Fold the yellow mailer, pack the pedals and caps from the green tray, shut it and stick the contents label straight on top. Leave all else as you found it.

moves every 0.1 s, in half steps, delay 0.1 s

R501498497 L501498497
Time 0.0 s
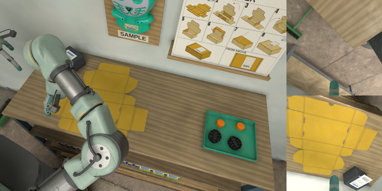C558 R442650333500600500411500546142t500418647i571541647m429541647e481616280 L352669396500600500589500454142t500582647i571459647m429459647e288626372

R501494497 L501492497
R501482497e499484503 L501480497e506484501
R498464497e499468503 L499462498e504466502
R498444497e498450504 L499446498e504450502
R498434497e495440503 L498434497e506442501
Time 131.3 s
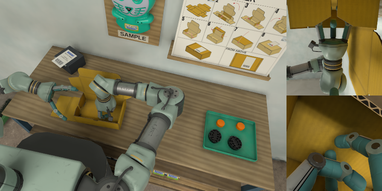C558 R464719360500600501401500516023t500531596i512502642m485501642e529650335 L421697366591541489488550586142t500595638i582452639m418452639e313667329

L442476506464458551500
L448478507460454553500
L448478507459452552500
L449478509460452553500
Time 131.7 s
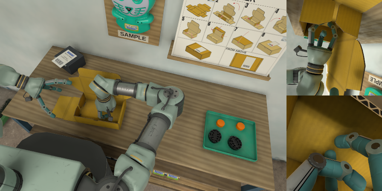C558 R464719360500600501401500516022t500531596i512502642m485501642e529650335 L410694367576566499451558565142t500595638i582452639m418452639e308653329

L449478509460452553500
L449478509459452554500
L449478509459452554500
L458482508465458546500
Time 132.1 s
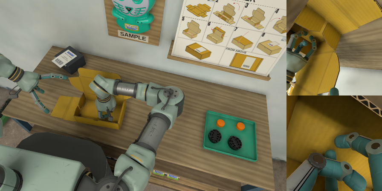C558 R464719360500600501401500516023t500531596i512502642m485501642e529650335 L401691369554584500422551537142t500595638i582452639m418452639e309647332

L470486505475468535500
L485492502484482520500
L494494499492492510500
hold
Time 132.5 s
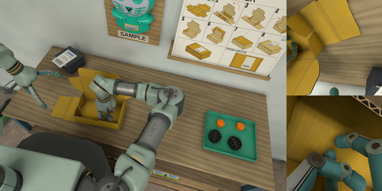C558 R464719360500600501401500516023t500531596i512502642m485501642e529650335 L395690370538592495409538515142t500595638i582452639m418452639e313642338

L502498499
hold
hold
Lt500491506i495503503m505503504
Lt500458517i476512513m523514513
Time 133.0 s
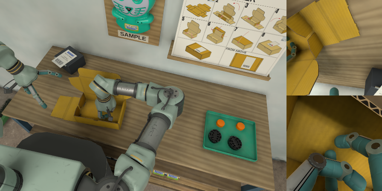C558 R464719360500600501401500516023t500531596i512502642m485501642e529650335 L395690370537593494408537514142t500595639i582452639m418453639e313642338

Lt500426516i457522517m543525517
Lt500404499i440530513m557534513
Lt500414479i454523506m548529506
Lt500445476i473514501m533519500
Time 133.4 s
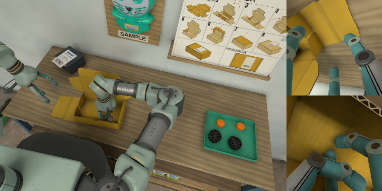C558 R464719360500600501401500516023t500531596i512502642m485501642e529650335 L395690370537593494408537514034t500495649i529479657m470483657e313642338

Lt500475485i490505500m515508499
Lt500495497i496503499m507504497
Lt500506504i492506490m506503490
Lt500520510i491508472m503502471
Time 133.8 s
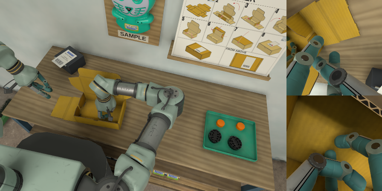C558 R464719360500600501401500516022t500531596i512502642m485501642e529650335 L395690370537593494408538514028t500472635i518485656m486493655e313642338

Lt500526512i500504457m497498459
Lt500521507i507499462m493495467
Lt500517507i504497478
Lt500509503i502498490m498497490
